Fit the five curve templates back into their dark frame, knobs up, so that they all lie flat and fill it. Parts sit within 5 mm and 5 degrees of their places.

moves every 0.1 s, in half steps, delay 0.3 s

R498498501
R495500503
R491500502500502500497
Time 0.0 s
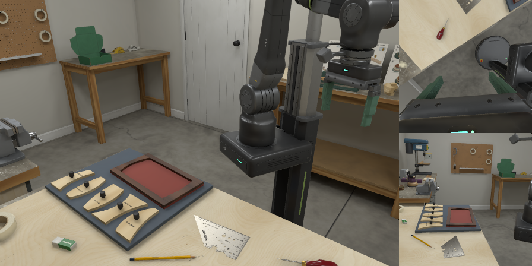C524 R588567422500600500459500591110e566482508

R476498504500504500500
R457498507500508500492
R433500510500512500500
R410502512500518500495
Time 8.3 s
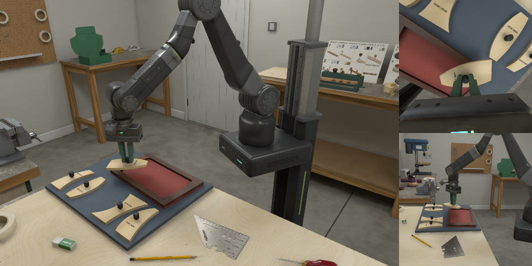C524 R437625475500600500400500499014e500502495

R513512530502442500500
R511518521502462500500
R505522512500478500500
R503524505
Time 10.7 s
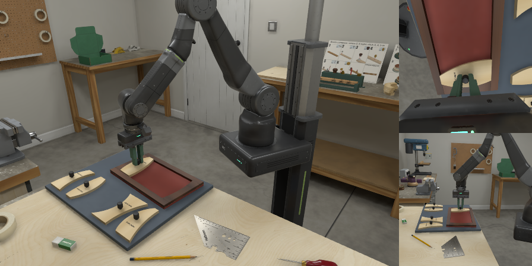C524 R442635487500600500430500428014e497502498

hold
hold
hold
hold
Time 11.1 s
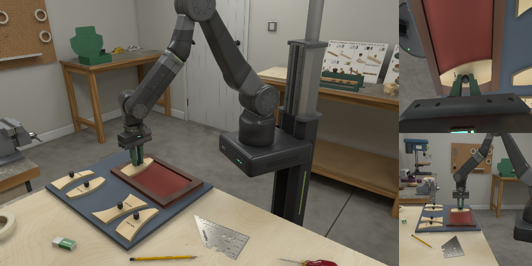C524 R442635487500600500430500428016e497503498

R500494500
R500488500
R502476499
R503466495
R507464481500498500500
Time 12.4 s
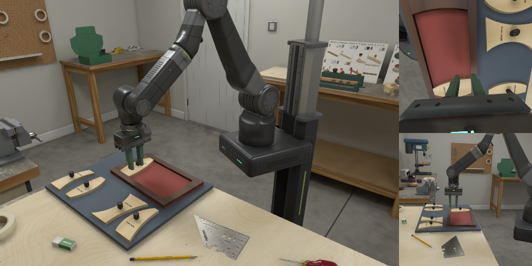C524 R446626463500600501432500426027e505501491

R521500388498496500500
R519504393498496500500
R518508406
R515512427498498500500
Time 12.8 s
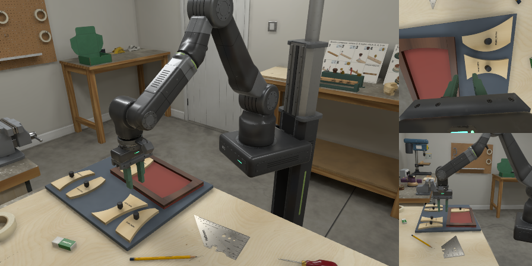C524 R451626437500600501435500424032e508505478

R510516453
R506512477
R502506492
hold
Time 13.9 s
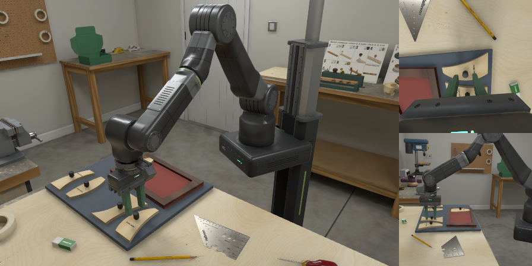C524 R454630416500600500436500423032e509515465

R501530504500500500495
R501524504
R500512502
hold
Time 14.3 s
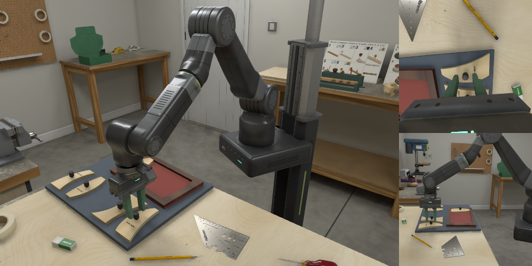C524 R455634416500600500436500423032e509516464

R501500502
R501498502500500500473
hold
R501500502
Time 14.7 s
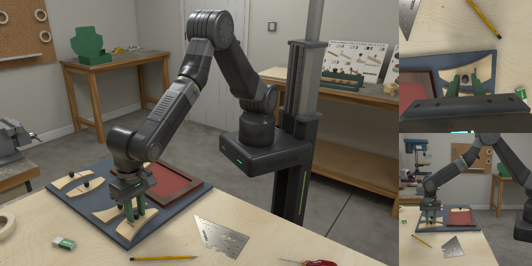C524 R454637416500600500436500423027e508518462

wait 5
R501496502
R501490502
R500474502
R501460504500502502500
R501454511500510502500
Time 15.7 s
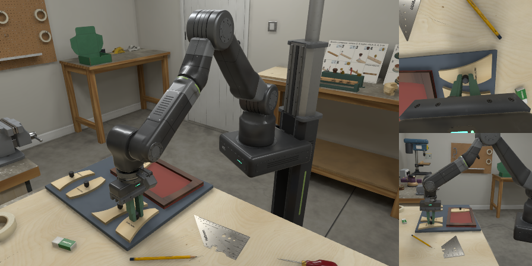C524 R454637416500600500436500423014e508518462

R499456518500524500500
R498466532500546498500
R499480545500566500500
R500490556500582500500
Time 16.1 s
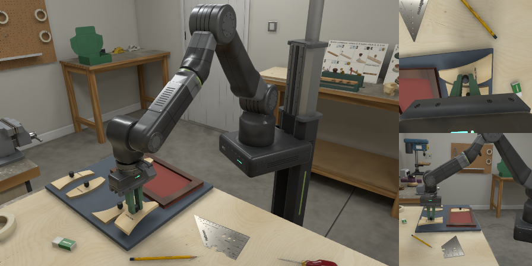C524 R455630416499600500434500425014e510514465

R500496564500594500500
R499498570500600500500
R499498570500600500500
R499498568500602500500
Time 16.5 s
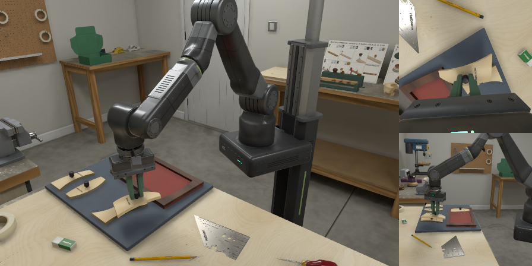C524 R454625425500600500407500464014e511509471

R499498568500602500500
R499498570500602500500
R499498570500602500500
R499498568500602500500
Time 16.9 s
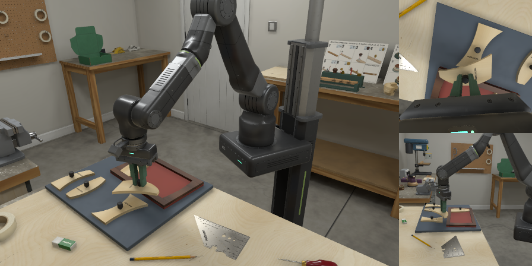C524 R454625440500600500408500540014e510504479

R499498568500602500500
R499498568500602500500
R499498568502600500500
R499500562502592500500
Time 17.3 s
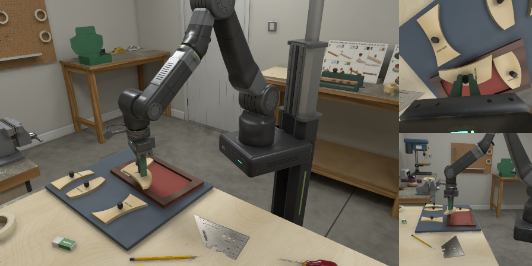C524 R453625454500600500455500589014e510500487

R500504556500584500500
R499510543500564500500
R501518529500542500500
R502524515500524500500
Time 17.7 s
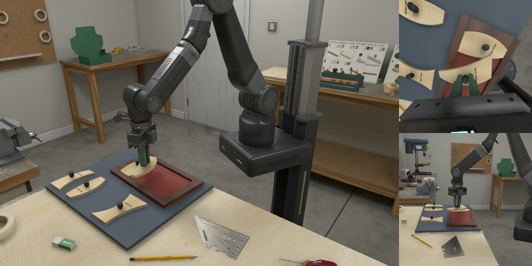C524 R453625470500600500538500593014e509497493

R502524507500510502500
R501516502
R501506502
R502502500500500500500
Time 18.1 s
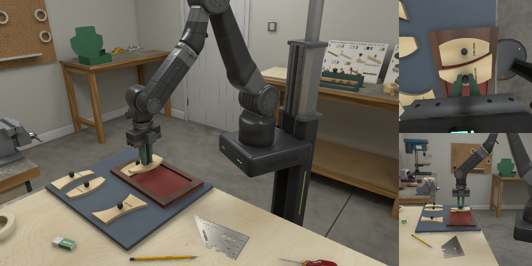C524 R452629477500600500568500573014e507498495

R502500500
hold
hold
hold
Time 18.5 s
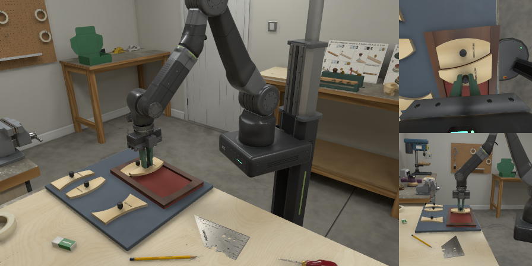C524 R452632477500600500569500572014e505499494

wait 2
R502502500
R502504500
R502508500
R502512500
R500512502
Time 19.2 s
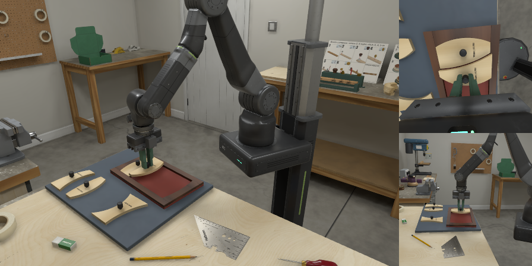C524 R452632477500600500569500572014e505499494

R500510502
R500506502
R501502502500500500513
hold
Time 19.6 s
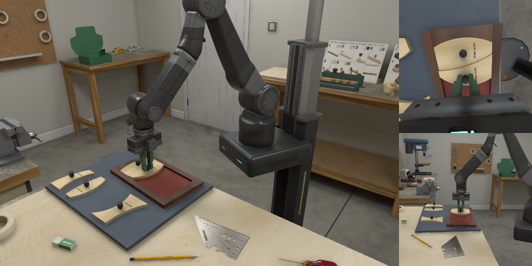C524 R452635477500600500569500572014e504500493

hold
hold
hold
hold
hold
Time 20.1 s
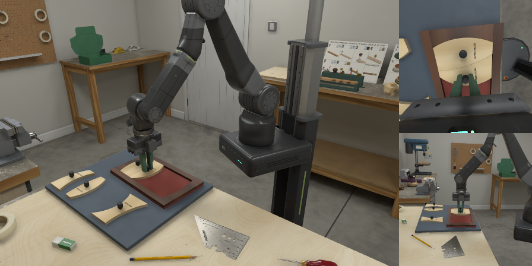C524 R452636477500600500569500572022e503501493

hold
R502494500
R500488500
R500474498
R500464494
R496462476
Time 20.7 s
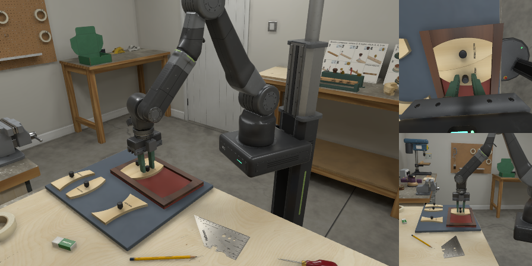C524 R452635477500600500569500572027e503501493

R489468456500498500503
R484482428500496500500
R479492404500496500504
R475498388500496500500
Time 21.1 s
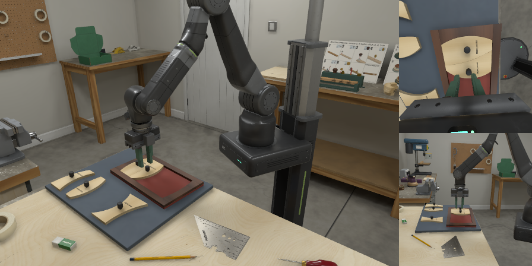C524 R451628473500600500569500572027e507498494

R474500384500494500500
R475502388500494500500
R476506399498496501503
R481512421498496501500
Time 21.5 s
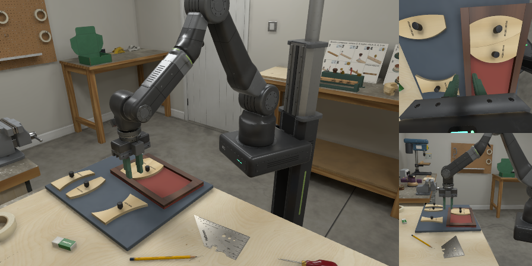C524 R446626451500600501567500575031e506503485

R487516445
R493512471
R498506491
R500502500
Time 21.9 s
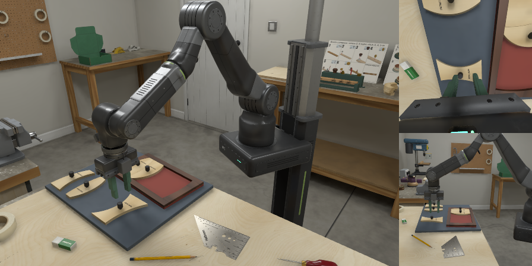C524 R441629430500600501564500577034e503513473

hold
hold
hold
R501504502
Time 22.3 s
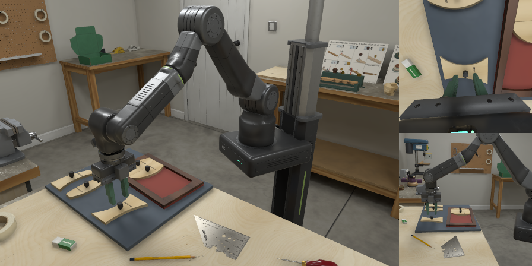C524 R440630427500600500564500577034e501516470

R501510502500500500494
R501522502
R501530502500500500493
R501524502
R501512502
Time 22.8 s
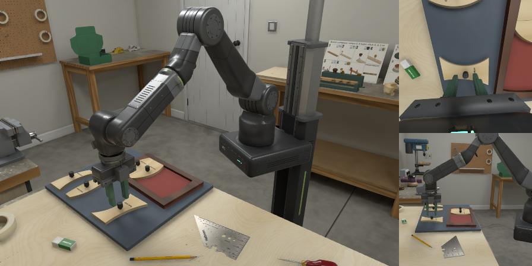C524 R440632427500600500564500577034e501516470

R501504502
hold
hold
R500498502500500500473
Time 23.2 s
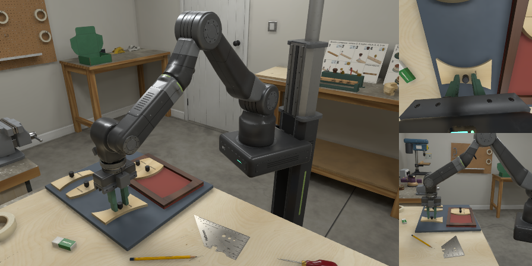C524 R440637427500600500564500577027e500519468

hold
hold
R501498502
hold
hold
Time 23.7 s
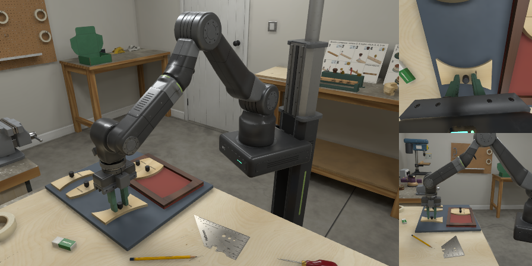C524 R440637427500600500564500577027e499519468

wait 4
R501494502
R501488502
R501474502
R503460505
R508454517
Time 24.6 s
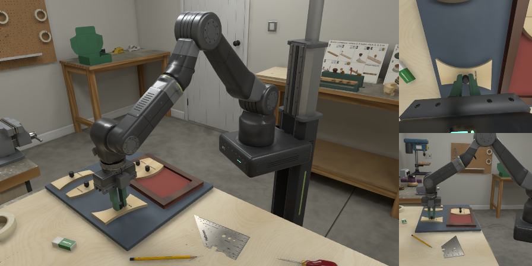C524 R440637427500600500564500577014e499519468

R516456533
R527470556500502500500
R538482578500504500500
R548492595500506500500
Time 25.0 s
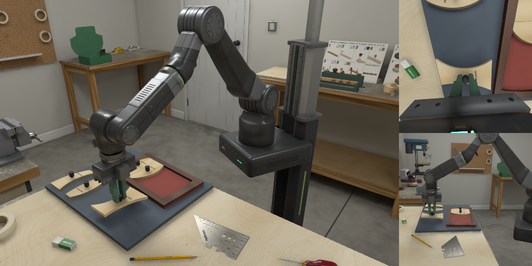C524 R441630429500600500564500577014e502515471

R554496605500506500500
R554500605500506498500
R549502597500506498500
R539510574
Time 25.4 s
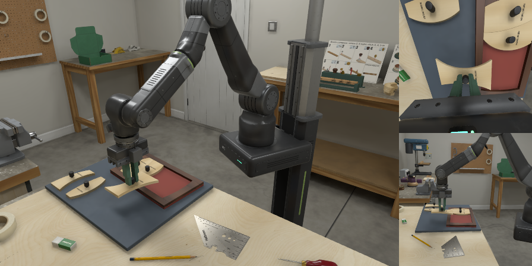C524 R449625445499600500566500575014e508504481

R526518550502502500500
R515524529
R507524512
R503516505
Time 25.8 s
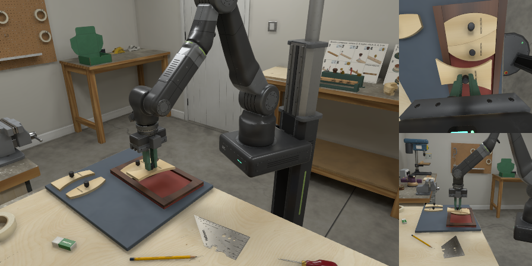C524 R459626465500600499569500573014e512496491

R501508502
hold
hold
hold
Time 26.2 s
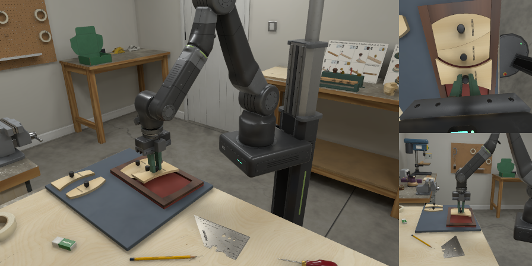C524 R461631468500600501569500572014e511497490

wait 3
R502502500
R502506500
R502510500
R501512502
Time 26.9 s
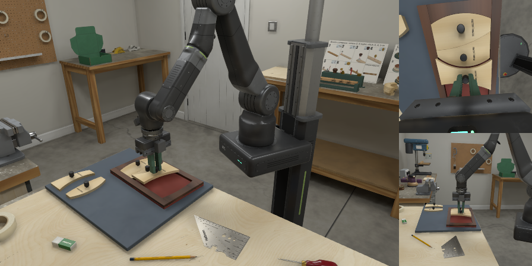C524 R461632468500600500569500572014e511498490

R501510502
R501508504
R501506504
R500502502500502500513
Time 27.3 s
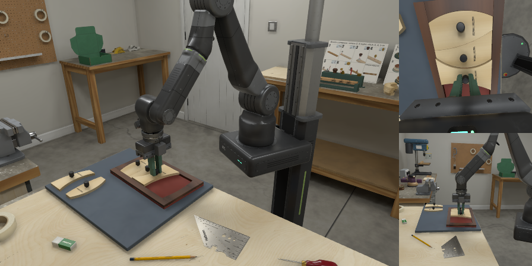C524 R461635468500600501569500572014e509499489

hold
hold
hold
hold
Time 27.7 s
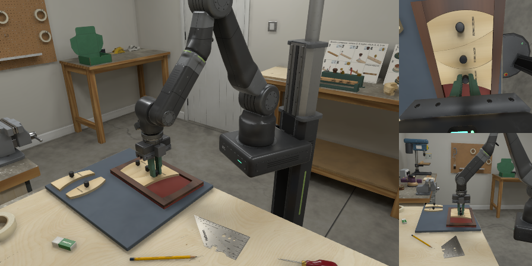C524 R461636469500600501570500572014e508500488

hold
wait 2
R501496502
R501490502
R501476502
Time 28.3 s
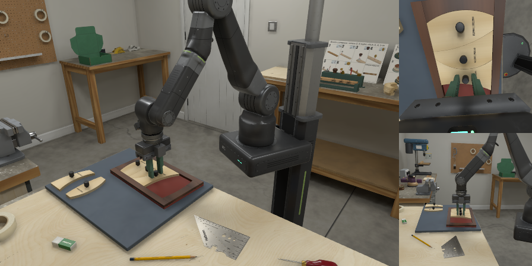C524 R461636469500600501570500572027e508500488

R496464501
R481462501500498500500
R460468502
R433478503500498500500
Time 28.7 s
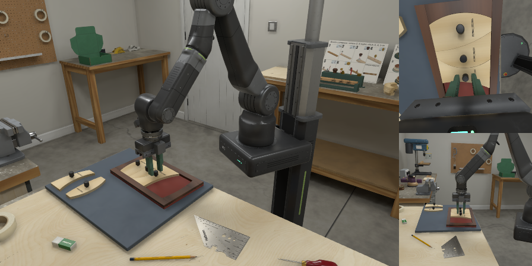C524 R461632469500600501570500572027e510499489

R410490504500498500503
R394498504500496500500
R385498505500496502504
R381498504500496502500
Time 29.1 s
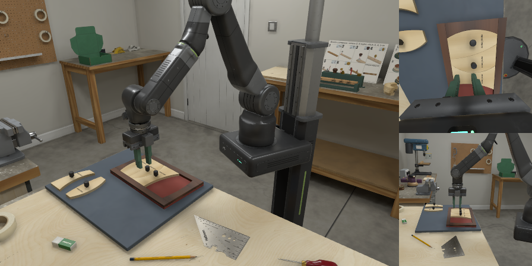C524 R452626469500600501569500573027e508498492

R381498504500496500500
R383498505500496500500
R385500505
R391504505500498502503
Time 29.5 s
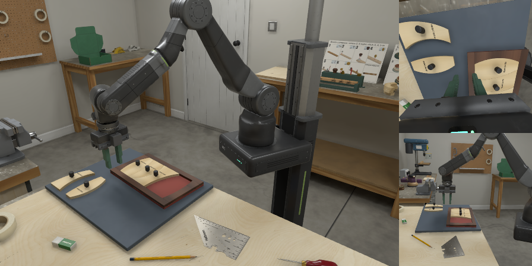C524 R423626470500600500566500575031e494508492

R402508504500496502500
R425512503
R450516502500498502500
R473512501
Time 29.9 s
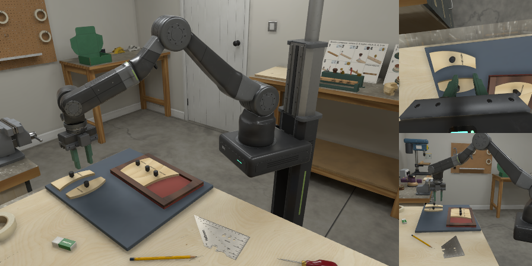C524 R398627471501600501565499576034e479523491

R489506501
hold
hold
hold
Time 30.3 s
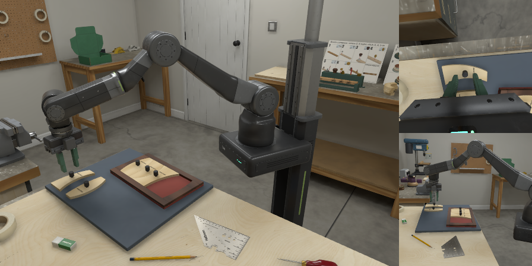C524 R387630471500600500563499577034e471534491

hold
R502504500
R502510500500500500494
R502522500
R502530500500500500493
R502524500
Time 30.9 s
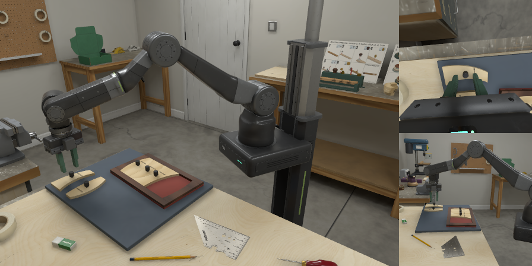C524 R387631471500600500563500577034e470534491

R502512500
R504504501
hold
hold
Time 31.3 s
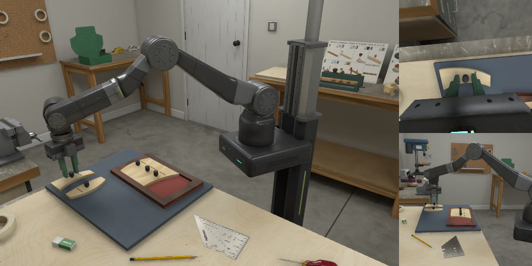C524 R387636471500600500563500577027e469537490

R502498500500500500473
hold
R502500500
hold
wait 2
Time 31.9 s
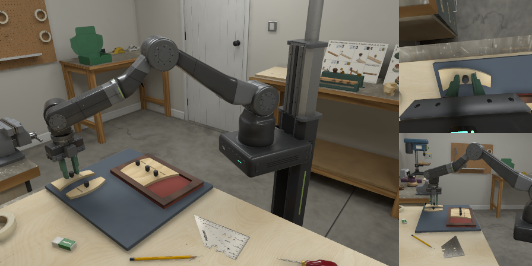C524 R387637471500600500563500577027e469537490

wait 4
R502494500
R502488500
R502474500
R504462501
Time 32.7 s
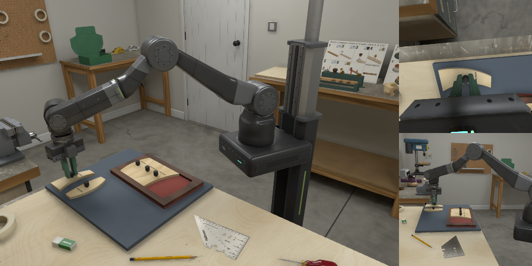C524 R387637471500600500563500577014e469537490

R515456500
R530458497
R555466494500502500500
R579480491
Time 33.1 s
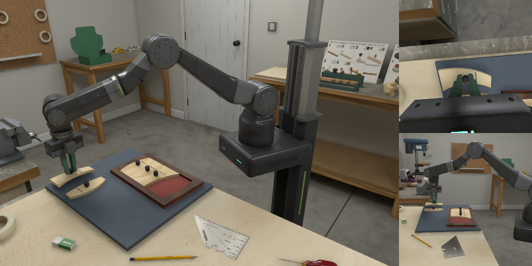C524 R388632471500600500563500577014e470535491

R598490488500502500500
R611496487500504500500
R619498487
R621498488500504500500
